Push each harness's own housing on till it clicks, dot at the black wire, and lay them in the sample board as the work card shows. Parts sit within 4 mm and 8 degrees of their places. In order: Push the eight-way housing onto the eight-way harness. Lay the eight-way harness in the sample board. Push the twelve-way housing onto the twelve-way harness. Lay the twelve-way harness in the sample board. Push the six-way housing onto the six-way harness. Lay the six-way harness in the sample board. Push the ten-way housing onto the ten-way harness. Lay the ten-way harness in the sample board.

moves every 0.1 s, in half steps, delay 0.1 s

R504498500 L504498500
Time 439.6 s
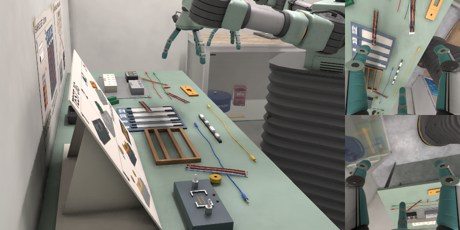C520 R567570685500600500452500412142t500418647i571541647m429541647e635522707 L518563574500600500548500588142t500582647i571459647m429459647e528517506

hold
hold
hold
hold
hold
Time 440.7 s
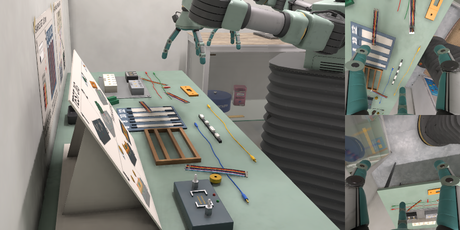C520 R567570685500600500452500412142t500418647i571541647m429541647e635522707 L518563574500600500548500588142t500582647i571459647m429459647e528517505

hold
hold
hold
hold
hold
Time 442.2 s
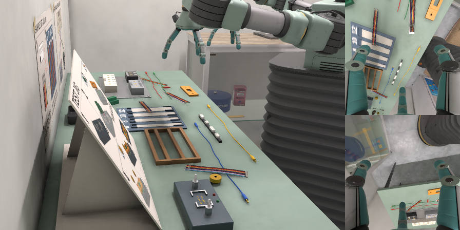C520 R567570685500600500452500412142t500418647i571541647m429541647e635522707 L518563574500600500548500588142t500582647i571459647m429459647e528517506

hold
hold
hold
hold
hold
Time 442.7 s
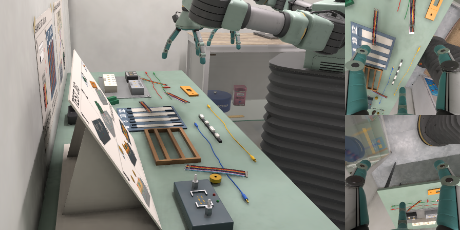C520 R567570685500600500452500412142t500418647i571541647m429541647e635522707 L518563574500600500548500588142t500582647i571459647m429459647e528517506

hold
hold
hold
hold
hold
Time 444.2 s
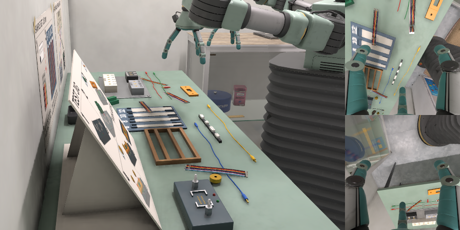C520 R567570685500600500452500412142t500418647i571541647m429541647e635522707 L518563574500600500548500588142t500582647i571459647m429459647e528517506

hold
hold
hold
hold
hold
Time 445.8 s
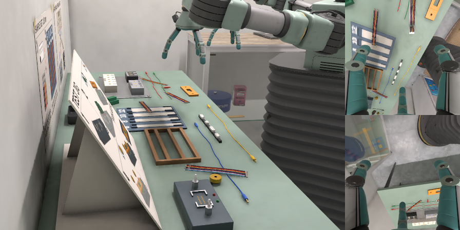C520 R567570685500600500452500412142t500418647i571541647m429541647e635522707 L518563574500600500548500588142t500582647i571459647m429459647e528517506

hold
hold
hold
hold
hold
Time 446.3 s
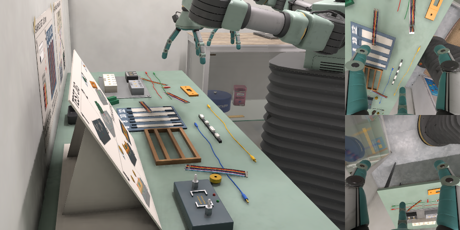C520 R567570685500600500452500412142t500418647i571541647m429541647e635522707 L518563574500600500548500588142t500582647i571459647m429459647e528517506

hold
hold
hold
hold
hold
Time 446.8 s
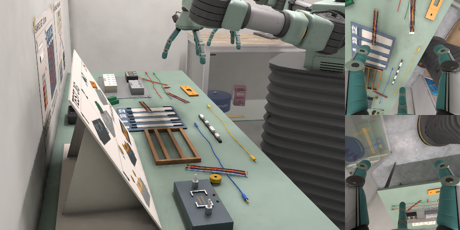C520 R567570685500600500452500412142t500418647i571541647m429541647e635522707 L518563574500600500548500588142t500582647i571459647m429459647e528517506

hold
hold
hold
hold
hold
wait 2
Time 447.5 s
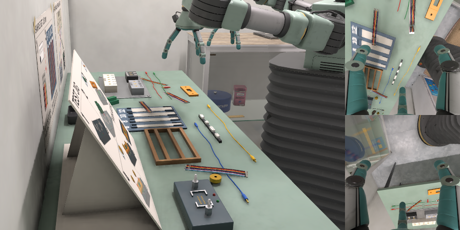C520 R567570685500600500452500412142t500418647i571541647m429541647e635522707 L518563574500600500548500588142t500582647i571459647m429459647e528517506

hold
hold
hold
hold
hold
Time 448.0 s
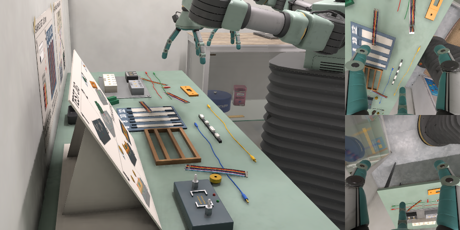C520 R567570685500600500452500412142t500418647i571541647m429541647e635522707 L518563574500600500548500588142t500582647i571459647m429459647e528517506

hold
hold
hold
hold
hold
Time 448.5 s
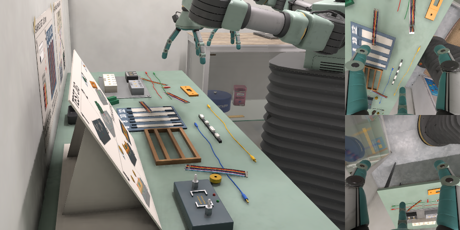C520 R567570685500600500452500412142t500418647i571541647m429541647e635522707 L518563574500600500548500588142t500582647i571459647m429459647e528517506

hold
hold
hold
hold
hold
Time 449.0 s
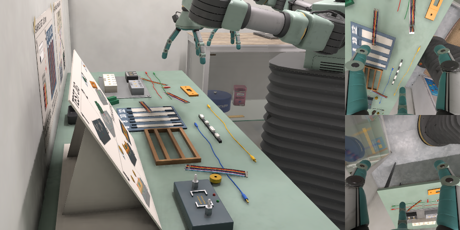C520 R567570685500600500452500412142t500418647i571541647m429541647e635522707 L518563574500600500548500588142t500582647i571459647m429459647e528517506

hold
hold
hold
hold
hold
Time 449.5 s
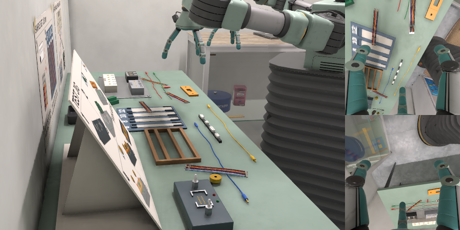C520 R567570685500600500452500412142t500418647i571541647m429541647e635522707 L518563574500600500548500588142t500582647i571459647m429459647e528517506

hold
hold
hold
hold
hold
hold
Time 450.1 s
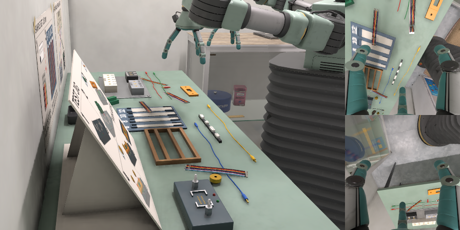C520 R567570685500600500452500412142t500418647i571541647m429541647e635522707 L518563574500600500548500588142t500582647i571459647m429459647e528517506

hold
hold
hold
hold
hold
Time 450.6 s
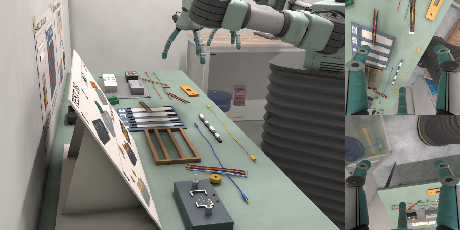C520 R567570685500600500452500412142t500418647i571541647m429541647e635522707 L518563574500600500548500588142t500582647i571459647m429459647e528517506

hold
hold
hold
hold
hold
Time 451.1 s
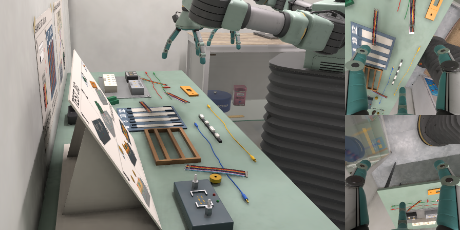C520 R567570685500600500452500412142t500418647i571541647m429541647e635522707 L518563574500600500548500588142t500582647i571459647m429459647e528517506

hold
hold
hold
hold
hold
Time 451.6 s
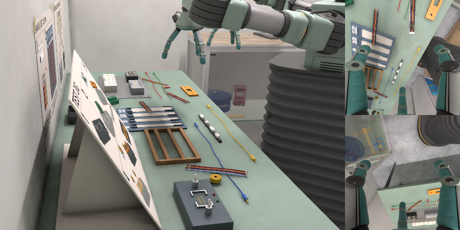C520 R567570685500600500452500412142t500418647i571541647m429541647e635522707 L518563574500600500548500588142t500582647i571459647m429459647e528517506

hold
hold
hold
hold
hold
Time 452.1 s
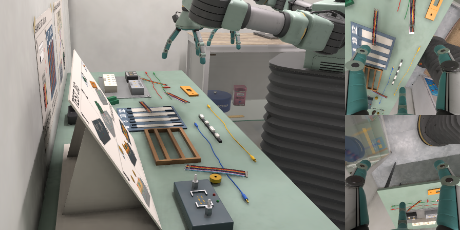C520 R567570685500600500452500412142t500418647i571541647m429541647e635522707 L518563574500600500548500588142t500582647i571459647m429459647e528517506

hold
hold
hold
hold
hold
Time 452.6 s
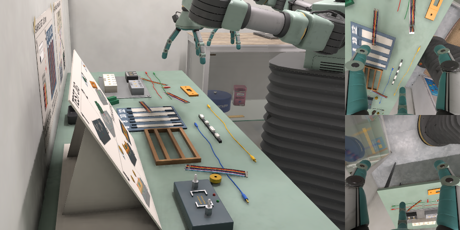C520 R567570685500600500452500412142t500418647i571541647m429541647e635522707 L518563574500600500548500588142t500582647i571459647m429459647e528517506

hold
hold
hold
hold
hold
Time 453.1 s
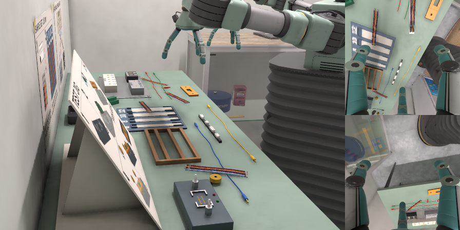C520 R567570685500600500452500412142t500418647i571541647m429541647e635522707 L518563574500600500548500588142t500582647i571459647m429459647e528517506

hold
hold
hold
hold
hold
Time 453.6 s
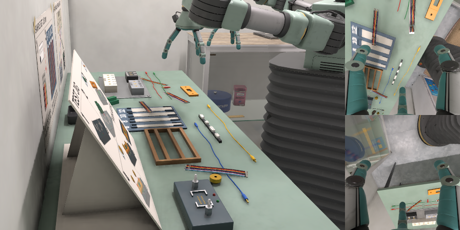C520 R567570685500600500452500412142t500418647i571541647m429541647e635522707 L518563574500600500548500588142t500582647i571459647m429459647e528517506

hold
hold
hold
hold
hold
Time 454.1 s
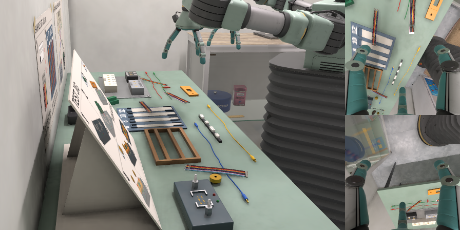C520 R567570685500600500452500412142t500418647i571541647m429541647e635522707 L518563574500600500548500588142t500582647i571459647m429459647e528517506

hold
hold
hold
hold
hold
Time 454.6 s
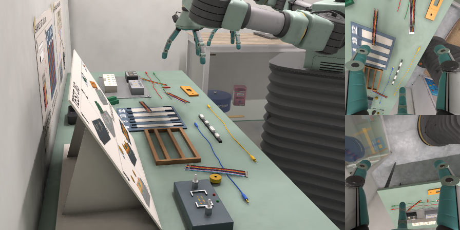C520 R567570685500600500452500412142t500418647i571541647m429541647e635522707 L518563574500600500548500588142t500582647i571459647m429459647e528517506

hold
hold
hold
hold
hold
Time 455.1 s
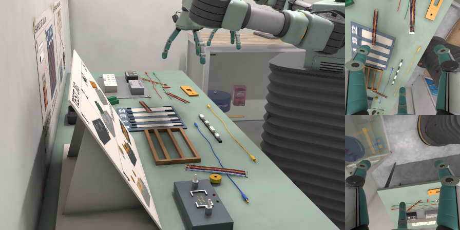C520 R567570685500600500452500412142t500418647i571541647m429541647e635522707 L518563574500600500548500588142t500582647i571459647m429459647e528517506

hold
hold
hold
hold
hold
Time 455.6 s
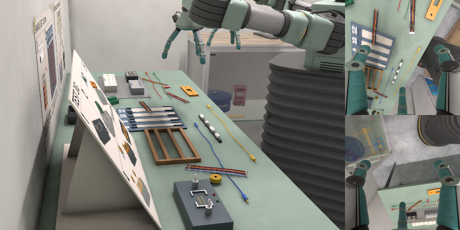C520 R567570685500600500452500412142t500418647i571541647m429541647e635522707 L518563574500600500548500588142t500582647i571459647m429459647e528517506

hold
hold
hold
hold
hold
hold
